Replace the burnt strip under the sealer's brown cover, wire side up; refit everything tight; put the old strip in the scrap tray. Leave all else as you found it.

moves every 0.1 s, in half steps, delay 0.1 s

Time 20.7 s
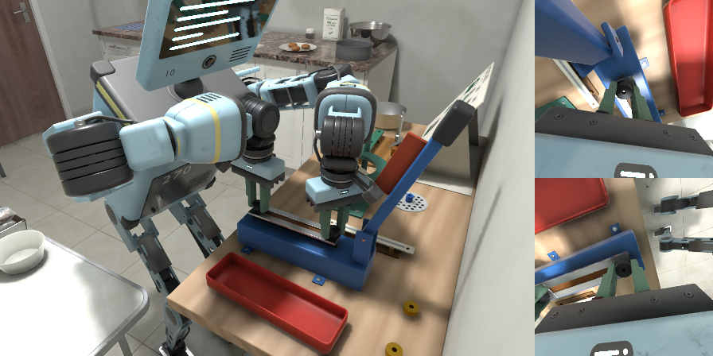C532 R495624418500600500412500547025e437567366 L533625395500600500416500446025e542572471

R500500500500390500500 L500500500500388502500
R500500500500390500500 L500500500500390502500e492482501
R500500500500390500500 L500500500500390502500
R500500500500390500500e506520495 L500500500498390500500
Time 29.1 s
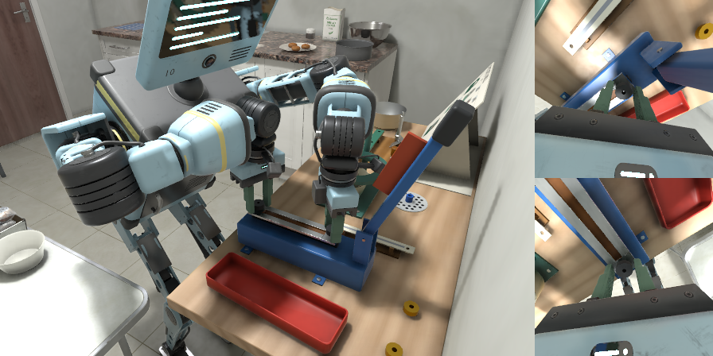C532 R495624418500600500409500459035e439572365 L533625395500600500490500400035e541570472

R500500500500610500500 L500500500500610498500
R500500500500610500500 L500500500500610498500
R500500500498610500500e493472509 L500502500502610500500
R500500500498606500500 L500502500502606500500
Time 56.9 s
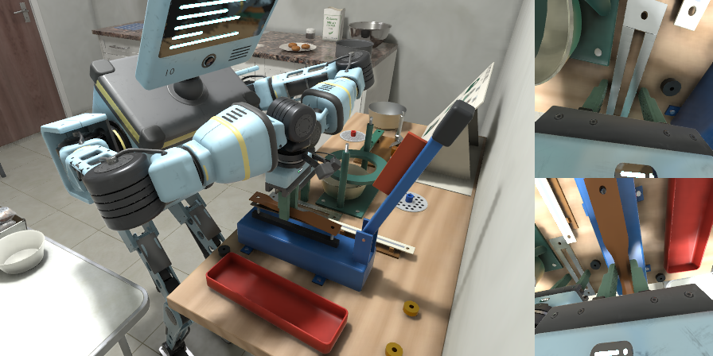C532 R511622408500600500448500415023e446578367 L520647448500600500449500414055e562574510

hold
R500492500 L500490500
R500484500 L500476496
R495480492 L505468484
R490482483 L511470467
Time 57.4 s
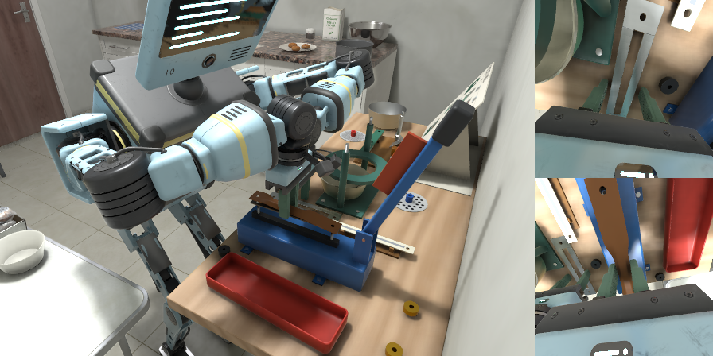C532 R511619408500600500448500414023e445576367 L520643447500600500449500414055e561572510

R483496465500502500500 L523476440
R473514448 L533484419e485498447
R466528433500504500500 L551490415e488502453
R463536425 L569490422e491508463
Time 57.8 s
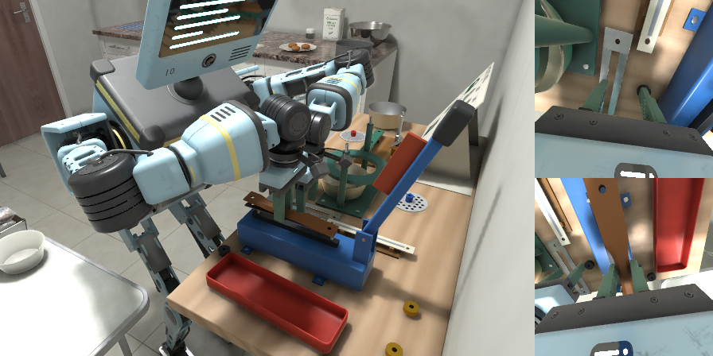C532 R506620399500600500447500415023e437579361 L526638433500600500449500414055e559572500

R464538427500504500500 L583490437e494510472
R466538429 L590492448e496514476
R471532438500504500500 L585492456e496514478
R473528448 L571494464e494510478
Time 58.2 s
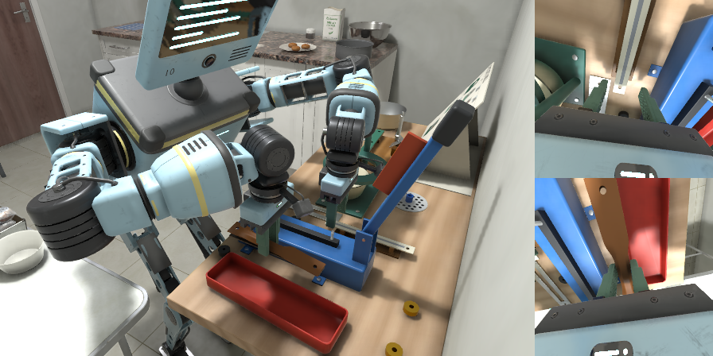C532 R498628383500600500445501417023e425584355 L545637420500600501449500414055e558575494

R481518464 L552496473
R488510477498502500500 L535498483
R495506488 L517498492498502500500
L506500497
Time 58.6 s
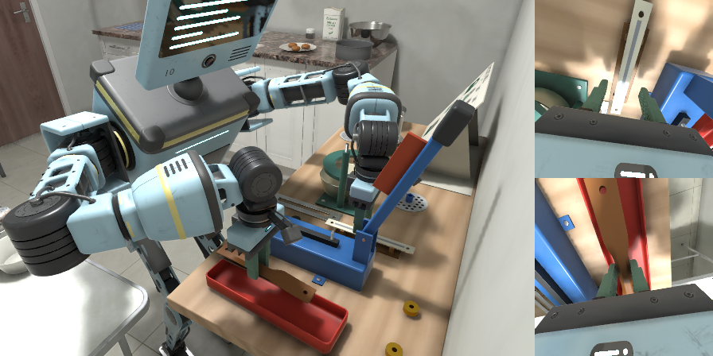C532 R495632375500600500443500418023e421586353 L555636415500600500448500414055e557576491

R500500500 L502500500
hold
R500500500
Le496488498
Le490472497
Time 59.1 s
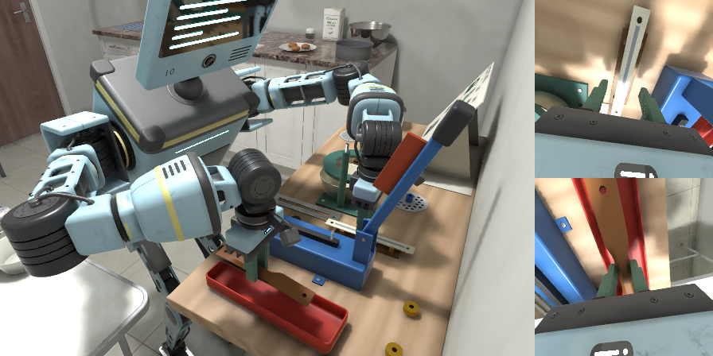C532 R495632375500600500443500418023e421586353 L555636414500600500448500415055e557576491

Le486464495
Le486466495
Le483466493
hold
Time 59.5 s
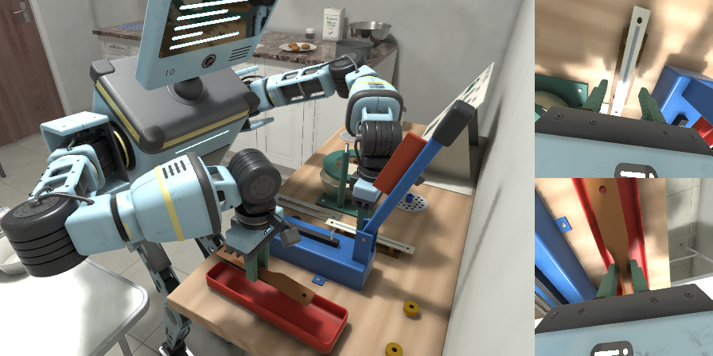C532 R495632375500600500443500418023e421586353 L555636415500600500448500415055e553568491

hold
hold
R507510493 L500508500500500500488
R517520486 L498516500500498498500
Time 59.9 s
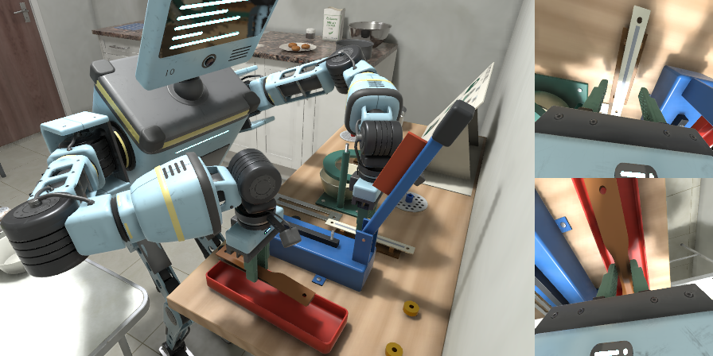C532 R495632375500600500443500418023e421586353 L555636415500600500448500415055e553567490

R521534482 L498528500
R519542484500502500500 L500532500
R511544491 L502526500
R504538498 L500518500
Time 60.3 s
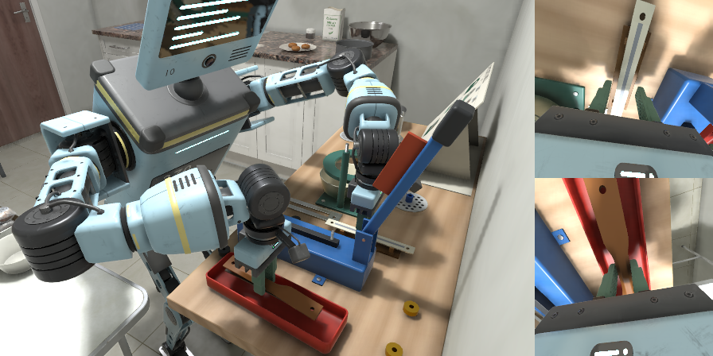C532 R499640372500600500443500418023e424591353 L555642415500600500449500414043e554570490

R500526500
R500516500
R500506500
L500500500
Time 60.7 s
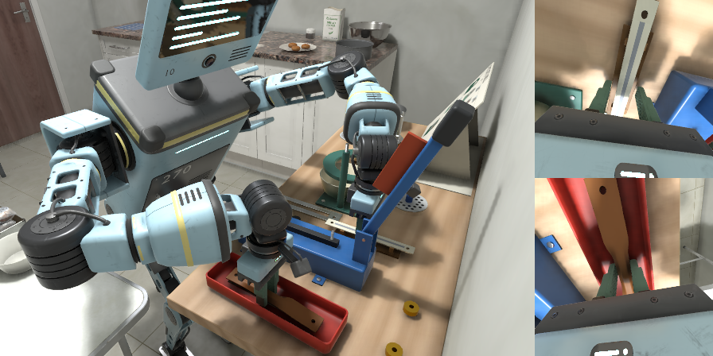C532 R499645372500600500443500418023e424593353 L555643415500600500449500414043e554571490

hold
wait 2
R500502500
R500504500
R500508500e500498500
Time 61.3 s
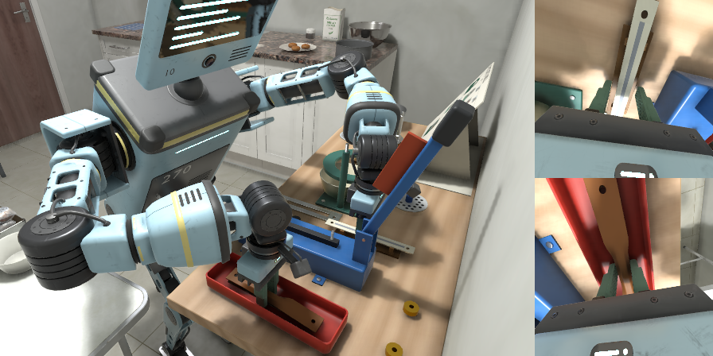C532 R499645372500600500443500418023e424593353 L555643415500600500449500414043e554570490

R500500500
hold
hold
hold
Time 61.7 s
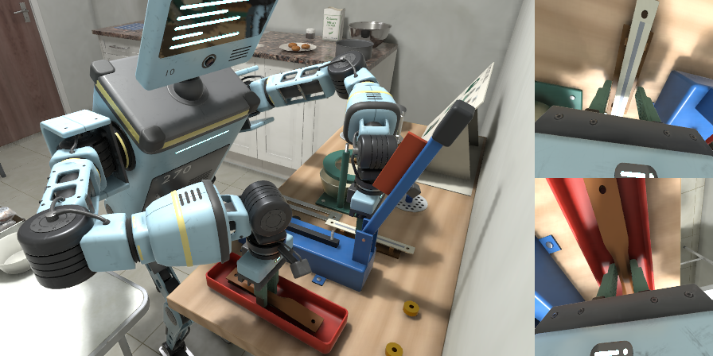C532 R499645372500600500443500418023e424592353 L555643415500600500449500414043e554571490

hold
hold
R500500500500500500510 L500500500500500500478
R500500500500500500503
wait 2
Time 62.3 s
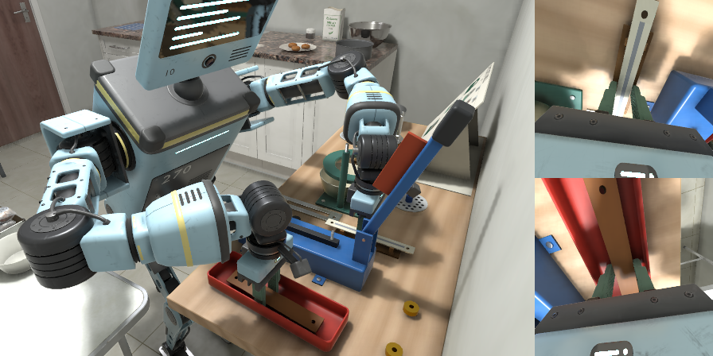C532 R499645372500600500443500418027e424592353 L555643415500600500449500414024e554571490

L500498500
L498486500
L492470499
L469454495
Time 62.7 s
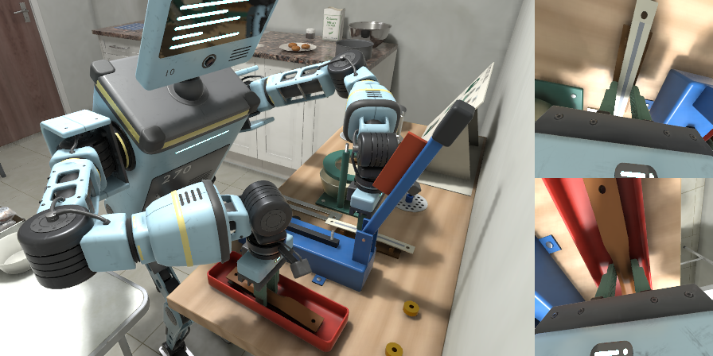C532 R499645372500600500443500418027e424592353 L555641415500600500449500414024e554570490

L445444493
L427442490
L417444487e469458485
L411448488e468464481
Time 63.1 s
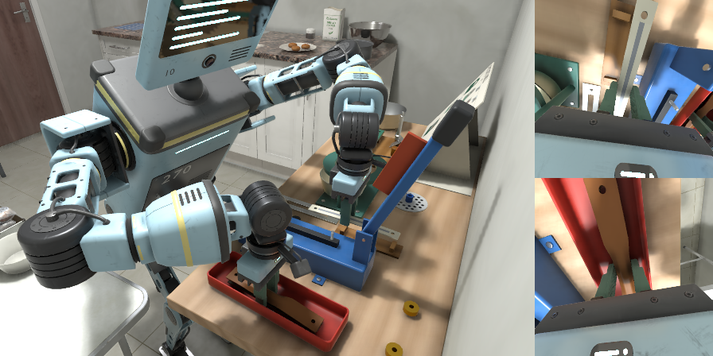C532 R499645372500600500443500418027e424592353 L539628412501600500449500414024e548561488

L409454488e476484476
L408468486
L410482486e477500466
L423496489e485510469
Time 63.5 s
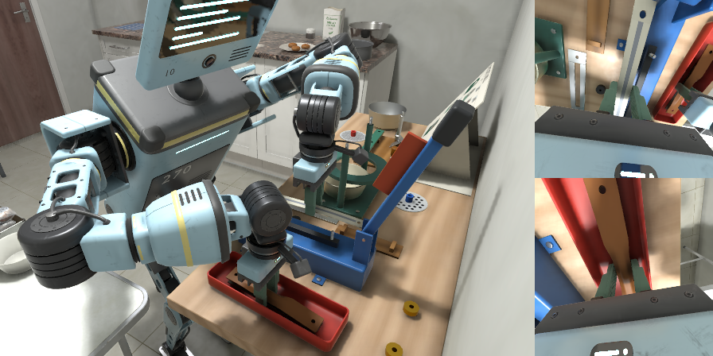C532 R499645372500600500443500418027e424592353 L519620409501600500449500414024e543558482

L445508491
L469514495
L488516499
L498512500
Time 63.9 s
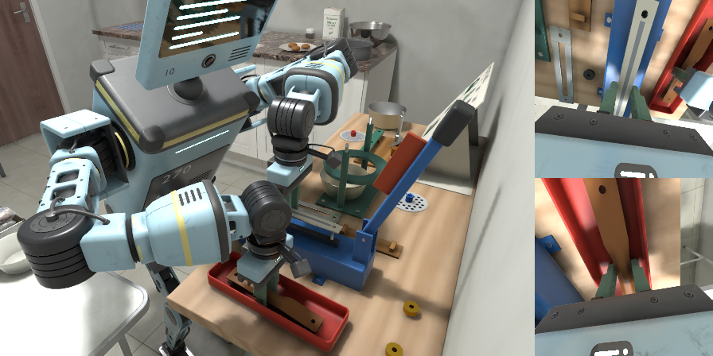C532 R499645372500600500443500418027e424592353 L511622408501600500449500414024e541560478

hold
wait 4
L498500500500498500500
L498502500
L498506500
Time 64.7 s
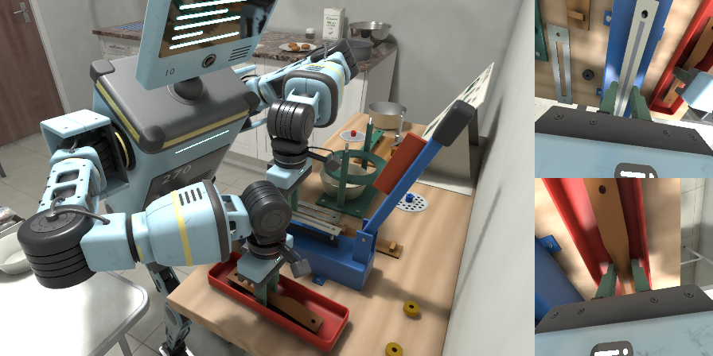C532 R499645372500600500443500418027e424592353 L511623408500600500449500414024e541560478

L500510500
L500510500
L500510500
L500510500
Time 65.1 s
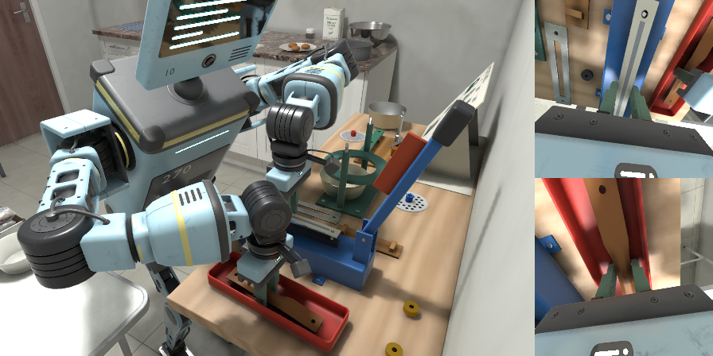C532 R499645372500600500443500418027e424592353 L511624408500600500449500414024e542561478

L500510502
L500510502
L500510500
L500508500
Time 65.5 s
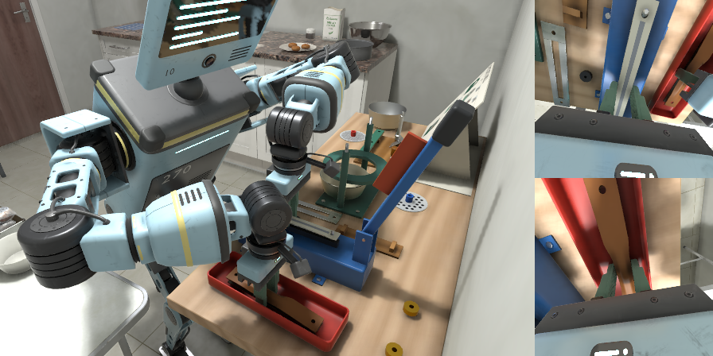C532 R499645372500600500443500418027e424592353 L511627408500600500449500414024e542562478

L500508500
L502510500
L500508498
L500504498
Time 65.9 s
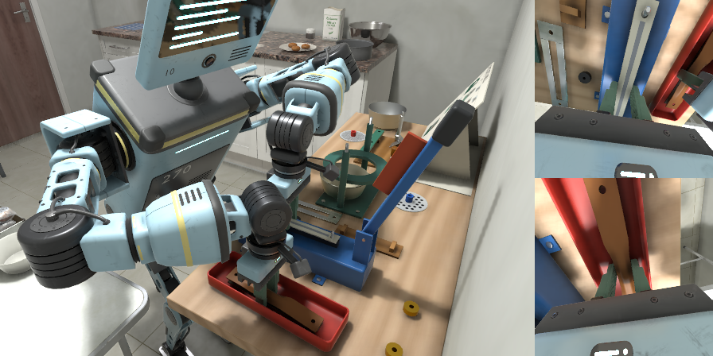C532 R499645372500600500443500418027e424592353 L511629408500600500449500414024e542563477

hold
hold
L500500500500500500534
hold
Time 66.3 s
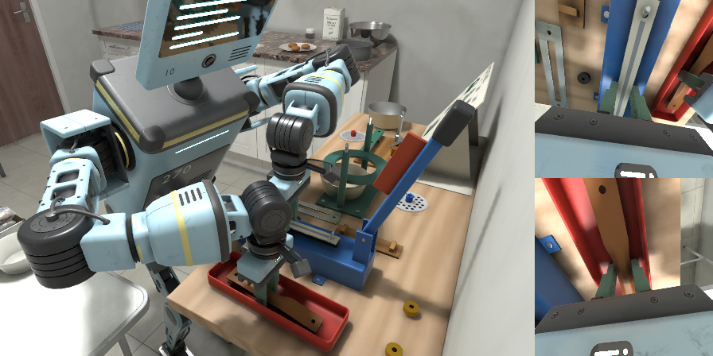C532 R499645372500600500443500418027e424592353 L511629408500600500449500414024e542563477

hold
hold
hold
R500490500 L500492502
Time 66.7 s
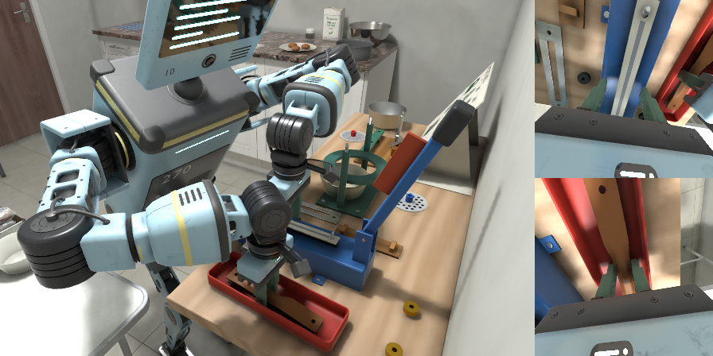C532 R499645372500600500443500418027e424592353 L511629408500600500449500414058e542563477

R500476500 L500480502
R503452506 L503472514
R503430514 L507470532
R511422533500498500500 L513480555e522480548
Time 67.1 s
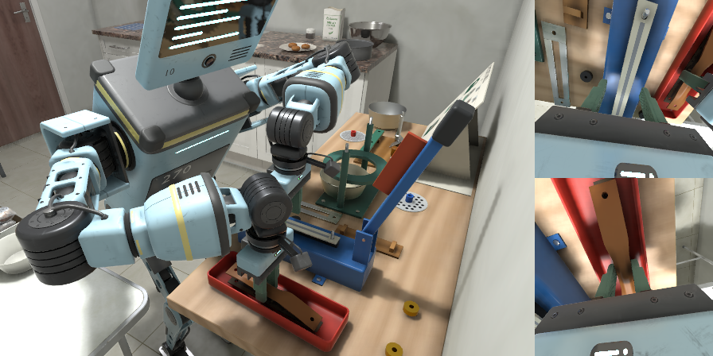C532 R499638372500600500443500418027e425588354 L511625410501600500449500414058e544561481

R519430559500496500500 L517494577e540498565
R527438578500494500500 L520514589e552522570
R530444588500494502500 L522534588e548524572
R530450590500496500500 L521544582
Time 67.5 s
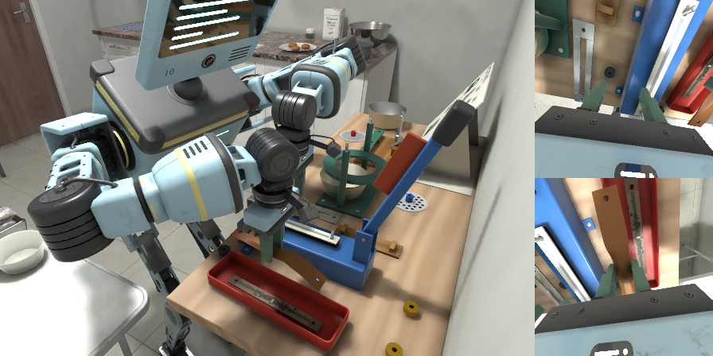C532 R504622386500600500445500416027e434580359 L515625427500600499449500414058e553562496

R528458590502496500500 L517550577
R525472580502496500500 L514550567
R522494566500496500500 L513544555
R516510545 L510532541
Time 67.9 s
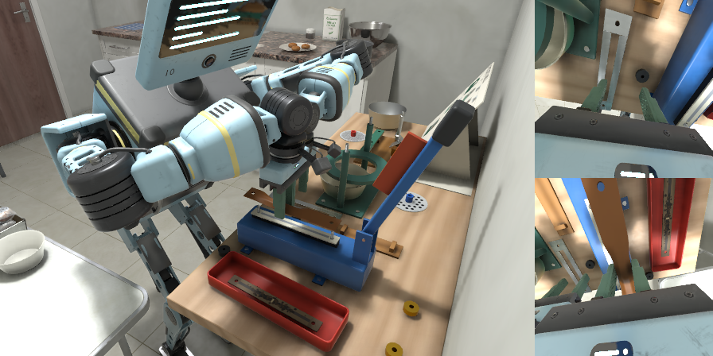C532 R510615405500600500448500415027e445576367 L518636443500600499449500414058e559568508

R508518519 L506520528
R500516504 L503510514502502500500e503500512
L500504504e500498502
Le500498500
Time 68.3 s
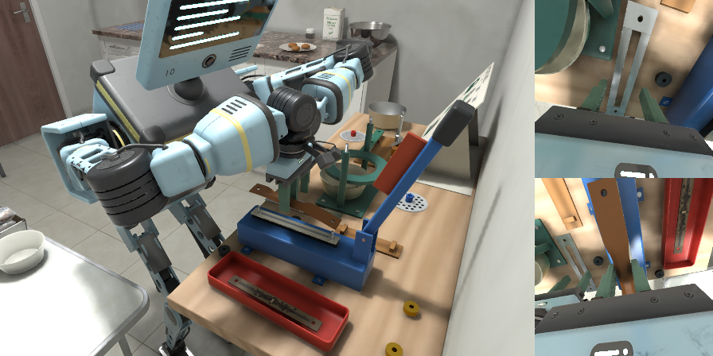C532 R511618409500600500449500414027e447577368 L520640448500600500449500414058e560569511

hold
hold
L500500500
R502506496 L502506500
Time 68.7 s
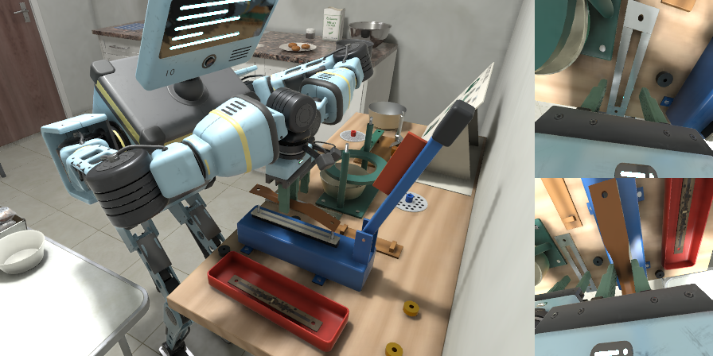C532 R511618409500600500449500414027e447577368 L519640448500600500449500414058e560569511

R501510492 L502514500
R501514494 L502524498
R502516498 L500530498
R500516500 L500524500
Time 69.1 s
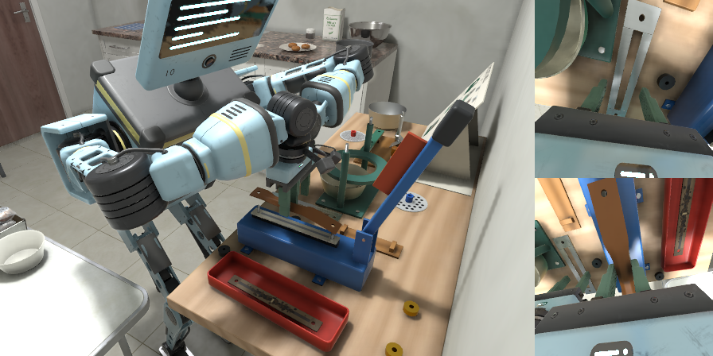C532 R511620408500600500449500414027e447579367 L520644448500600500449500414058e561571510

R498514500 L500514500
R500514500 L500506500
R500516500 L500502500
R500516500
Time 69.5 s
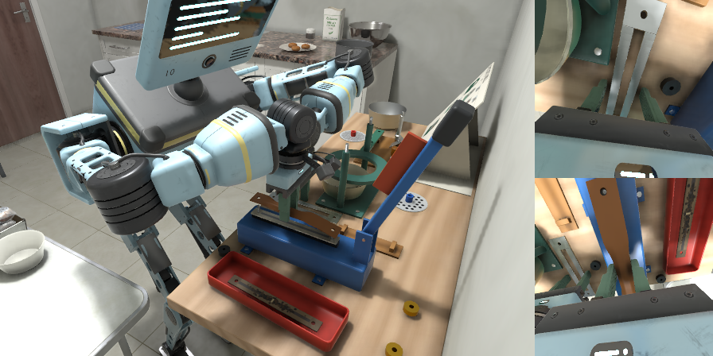C532 R511623408500600500449500414027e447580367 L520646448500600500449500414058e561573510

R500514500
R500508500
hold
hold
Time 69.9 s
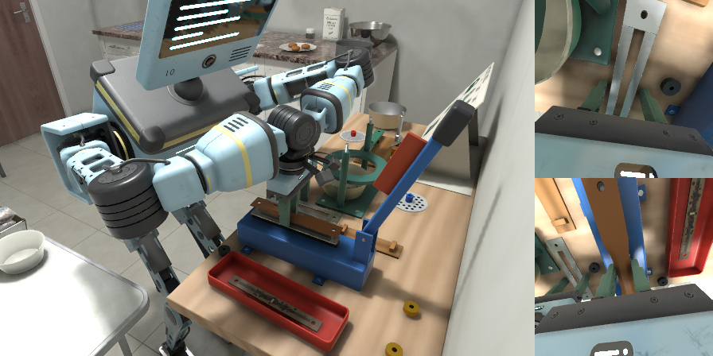C532 R511626408500600500449500414027e446581367 L520647448500600500449500414058e561573510

R500500500498500496500
R500502500491500487500
R500502500491500485500
R500502500495500492500
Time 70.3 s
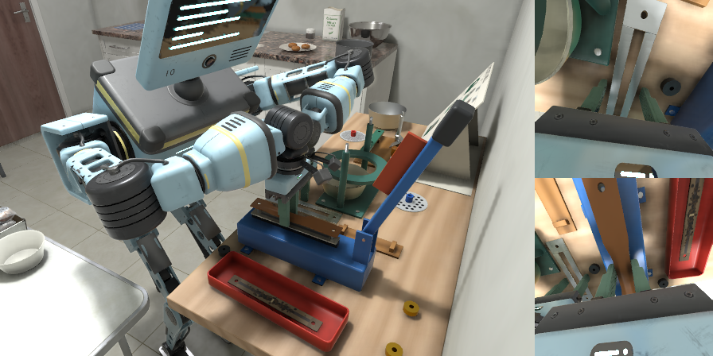C532 R511626408506600496449500414027e445581365 L520647448500600500449500414058e561573510

R500502500
hold
hold
R500500500500500500521
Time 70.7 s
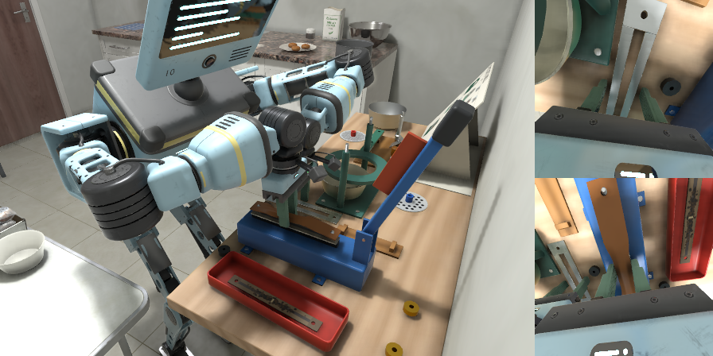C532 R511626408508600495449500414027e445581365 L520646448500600500449500414058e561573510

hold
hold
hold
R500498500
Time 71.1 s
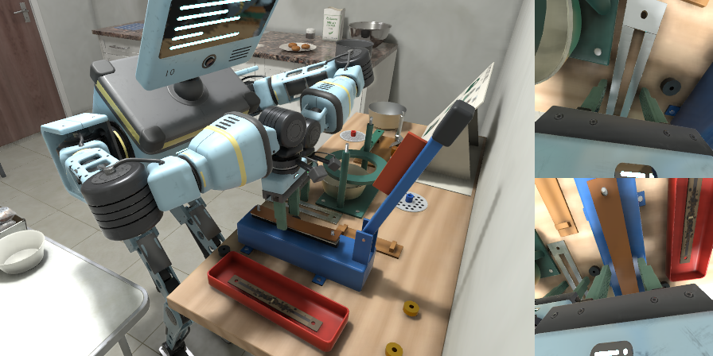C532 R511626408508600495449500414048e445581365 L520646448500600500449500414058e561573510

R500490500502500502500
R498478500502500504500e500486504
R498464500505500508500e505478510
R500458500507500509500e509478513
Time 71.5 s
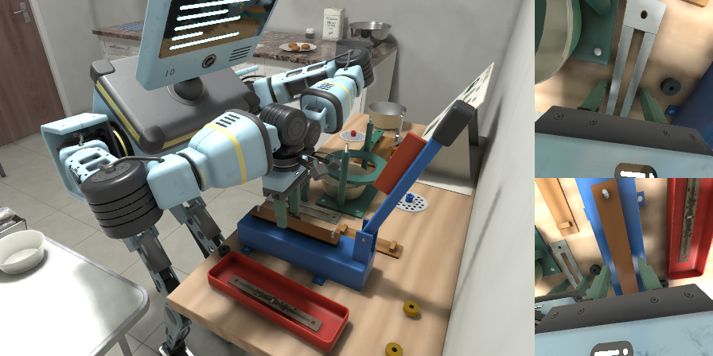C532 R511623408506600496449500414048e445578366 L520646448500600500449500414058e561572510

R502466500505500510500
R502476500503500506500
R500488500
hold
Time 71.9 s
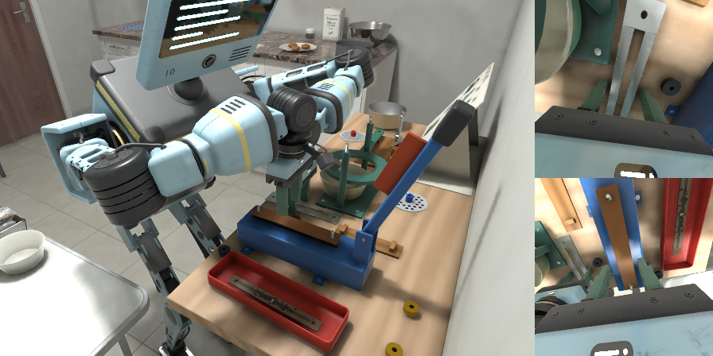C532 R511616408500600500448500414048e446576368 L520646448500600500449500414058e561572510

R500500500
hold
L500500500500500500482
hold
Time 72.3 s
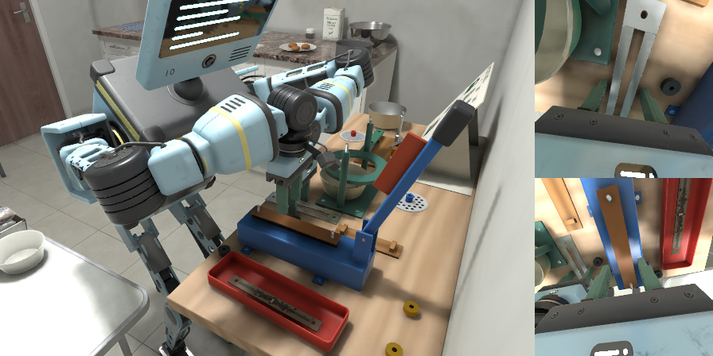C532 R511616408500600500448500414048e446576368 L520646448500600500449500414048e561572510

hold
hold
R498500498 L500498500
R493502487 L500486500
R484506473 L500470496
